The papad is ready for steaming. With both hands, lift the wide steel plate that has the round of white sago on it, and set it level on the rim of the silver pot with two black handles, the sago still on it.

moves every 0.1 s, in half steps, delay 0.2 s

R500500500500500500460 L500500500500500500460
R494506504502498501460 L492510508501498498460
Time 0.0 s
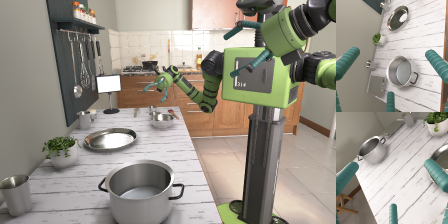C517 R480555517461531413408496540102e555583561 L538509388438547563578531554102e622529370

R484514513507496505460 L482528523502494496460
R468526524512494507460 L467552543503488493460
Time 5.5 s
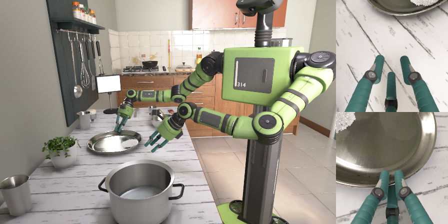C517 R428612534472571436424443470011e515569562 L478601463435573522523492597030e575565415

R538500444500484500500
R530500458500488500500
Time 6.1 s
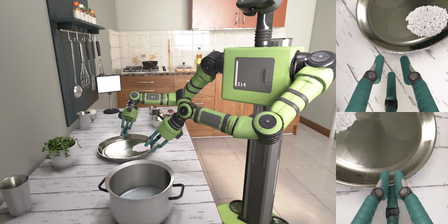C517 R438612521480571432428442460011e519573561 L478601463435573522523492597030e576565415

hold
hold
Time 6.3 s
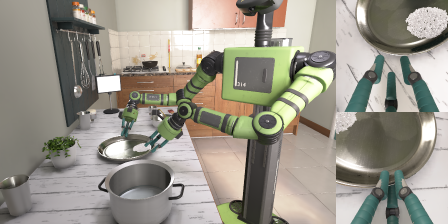C517 R438612520480571432428442461011e519573561 L478601463435573522523492597030e576565415

hold
Le497490492
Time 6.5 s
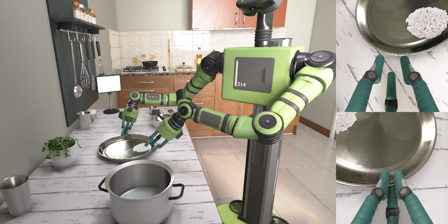C517 R438612520480571432428442461011e519573561 L478601463435573522523492597030e576565415

Le491474481
Le484458472
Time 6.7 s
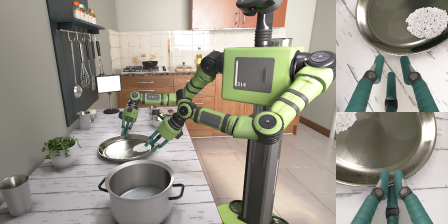C517 R438612520480571432428442461011e519573561 L478601463435573522523492597030e575565415

Le483450469
L491508501500500500494e476446479
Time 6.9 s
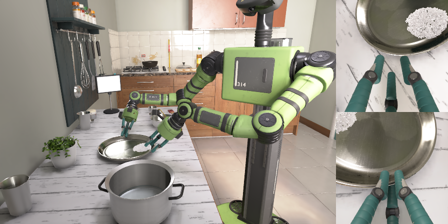C517 R438612520480571432428442461011e519573561 L478601463435573522523492597030e574562413

L470528505e469460511
L451544508
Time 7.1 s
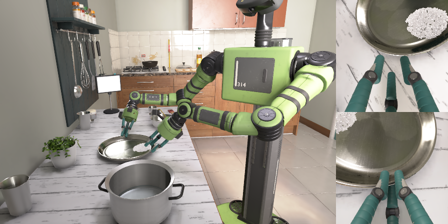C517 R438612520480571432428442461011e519573562 L478601463435572522523492597030e573558411

L445552512
L454546511
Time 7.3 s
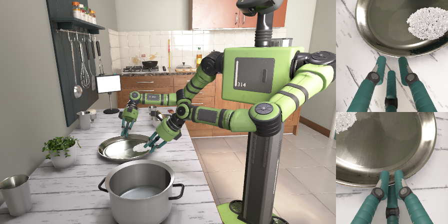C517 R438612520480571432428442461011e519573562 L474604463435573522523492597024e570555413

L468538510
L480528507
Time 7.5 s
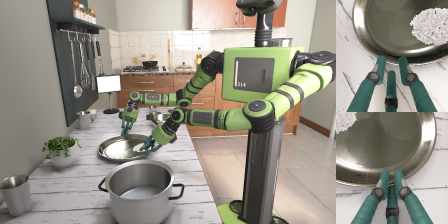C517 R438612520480571432428442461011e519573562 L470608464435573522523492597024e567555419

hold
hold
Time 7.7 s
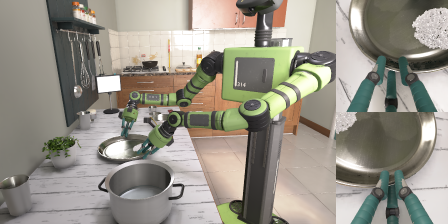C517 R438612520480571432428442461011e519573562 L468611465435573522523492597024e566556422

hold
hold
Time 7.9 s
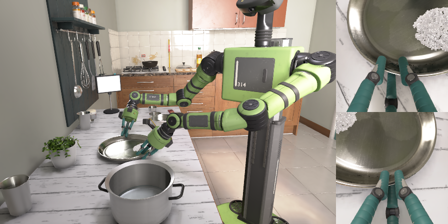C517 R438612520480571432428442461011e519573562 L467611465435573522523492597024e566556423

L497504501500500500476
hold
hold
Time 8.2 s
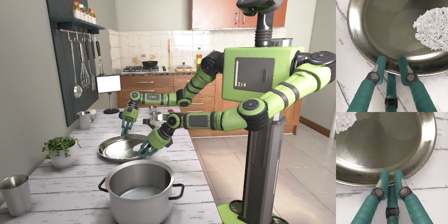C517 R438612520480571432428442461011e519573562 L467611465435573521523492597022e566556423

hold
L500500500
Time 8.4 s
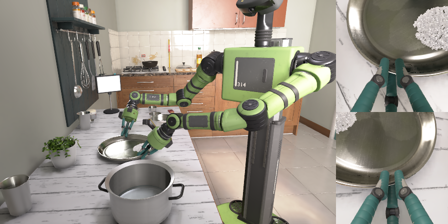C517 R438612521480571432428442461011e519573562 L467612465434572521523492597012e566556423

hold
hold
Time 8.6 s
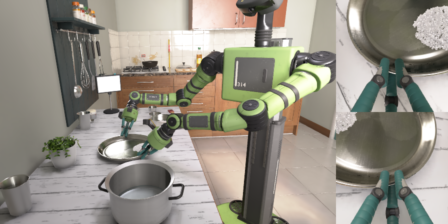C517 R438612521480571432428442461011e519573562 L467612465434572522524492597011e566556423

hold
R501496498 L500494500
R501484498 L499482502
R501466498 L499466502
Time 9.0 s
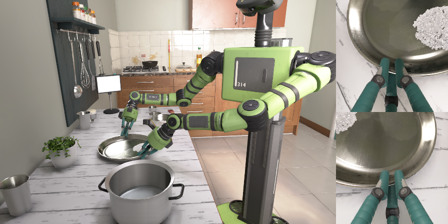C517 R438612521480571432428442461011e519573562 L467612465434572522524492597011e566556423

R500446500 L499446502
R500436500 L499436502
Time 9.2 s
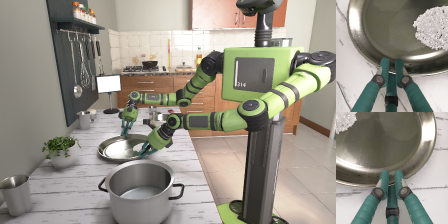C517 R438611520481571432428443460011e519573562 L467611465435572522524492597011e566556422

R501440498 L499438502
R501452498 L498452499
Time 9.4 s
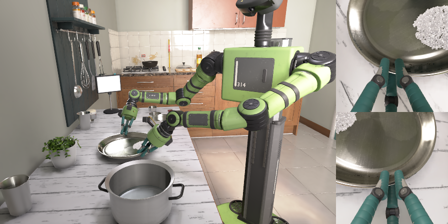C517 R438606521481571433428443460011e518571563 L467607465434572522524492597011e566554420

R501470498 L498470499
hold
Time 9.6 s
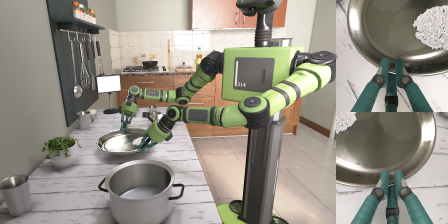C517 R438602521481571433428443460011e518570564 L467602465435572522524492597011e566552419

hold
L499496502
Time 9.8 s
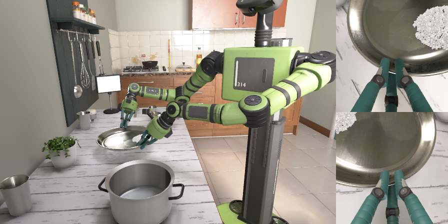C517 R438599521481571433428443460011e518569565 L467600465435572522524492597011e565551418

hold
R501498498 L499496502
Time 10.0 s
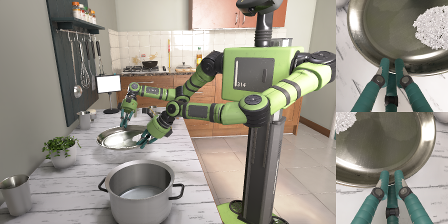C517 R438599521481571433428443460011e518569565 L467599465435572522524492597011e565551418

R504486491 L500484494
R506470481 L505468483
R510448461499498502500 L511446463
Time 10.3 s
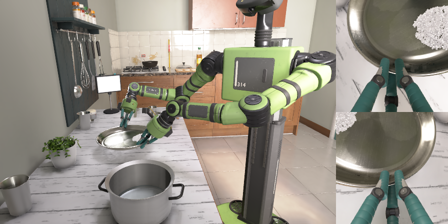C517 R438599520481571432428443460011e518569565 L467599465435572522523492597011e565551418

R516432442500496500500e487496495 L517430444500496500500
R521424418 L523422423
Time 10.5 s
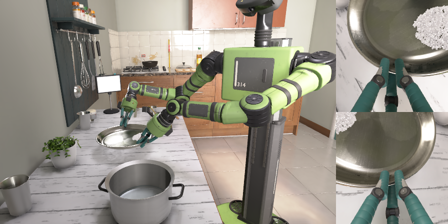C517 R438595518481571432428443460011e517569565 L468596463435572522523492597011e566550415

R527422399501496503500 L529422404500496500500
R531430383501496503500 L534428388498496499500
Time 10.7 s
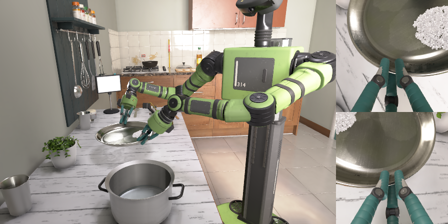C517 R440589512482571432428443460011e516568564 L470590457434572522523492597011e568547410

R533438373499494502500 L536436376498496499500
R536452368 L539448371
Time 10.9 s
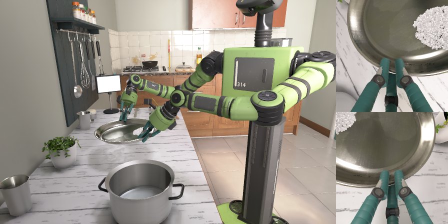C517 R442583503482572433428443459011e514568564 L472584448434572521522491597011e571544403

R537462364 L539462369498496499500
R538474362499494502500 L540472367498496499500
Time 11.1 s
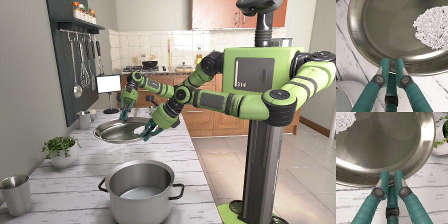C517 R445579493482572432429443459011e511567562 L475579438434572521521491597011e576542396

R539482360e449488457 L541482365498496499500
R539490360499494502500e448492448 L542488364498496499500
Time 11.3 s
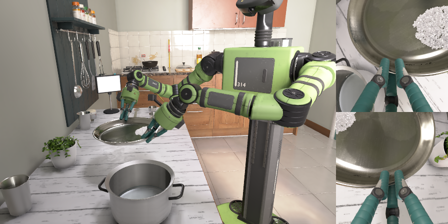C517 R448577482482572432429443458011e507565560 L479577427434572520521491597011e581541390

R539496360e447496435 L542494364500496500500
R539498360499494502500e448502422 L540496363500496500500
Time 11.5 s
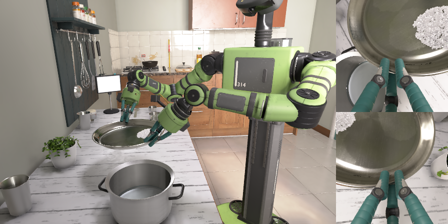C517 R451576470483572432429443458011e503565556 L482576416434573520520491598011e587541385

R539498360e454510407 L540498363
R540498358499494502500e460516392 L540498363497494501500
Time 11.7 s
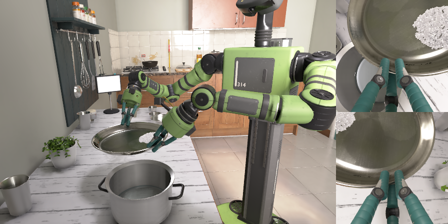C517 R454576459483572432430443457011e499565550 L486576405434572520519491598011e592540382

R540498358e469518383 L540498363
R537502366500494500500e478520382 L539502371
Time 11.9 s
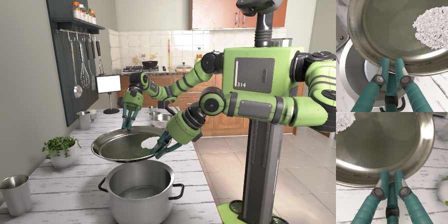C517 R457576447483572432430443457011e495566542 L489576394434572520519491598011e597540379

R534506378500494500500 L534508382498496499500
R529516399 L530516402498496499500
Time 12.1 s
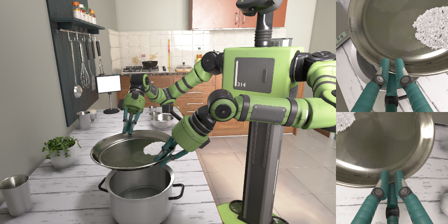C517 R460576436484571432430443457011e493567532 L492576383433572519518491598011e600540378

R522524420 L522526422
R516532446 L515530448
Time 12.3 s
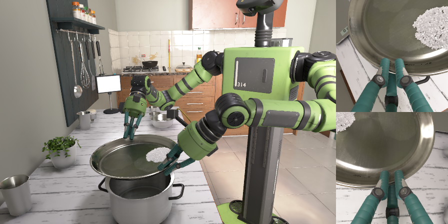C517 R462577427485572432430443456011e492569524 L495577374433572519517490598011e602540377

R510534465 L509534467
R507532483 L504532484
